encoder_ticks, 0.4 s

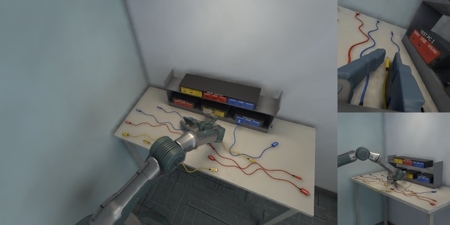R joints 26 66 64 -106 -81 -135, 752 -94 31, 37 88 -31, 93 -36 9, 22. Torso joints 26. Base. Camera 128 -377 945, 54 34 -77, 38 -91 -13
2348,2798,2777,843,1127,515,22,26,0,0,2048

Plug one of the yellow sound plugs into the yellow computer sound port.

2345,2802,2800,853,1140,491,22,26,0,0,2048
